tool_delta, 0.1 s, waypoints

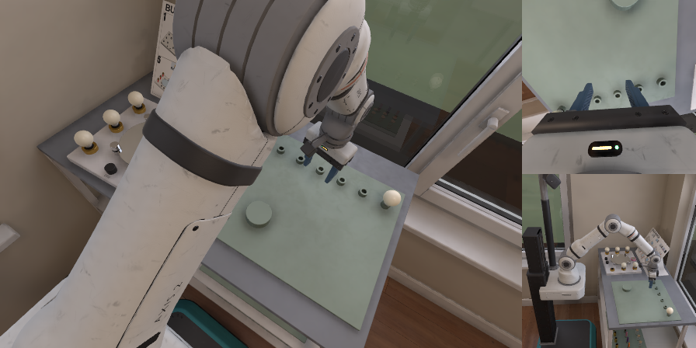R 195 550 397, 0 100 0, -71 0 70, 61. Base. Camera 671, 7 82 56, 100 -8 0

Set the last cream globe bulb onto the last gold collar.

R450430500500500466500 B500500500
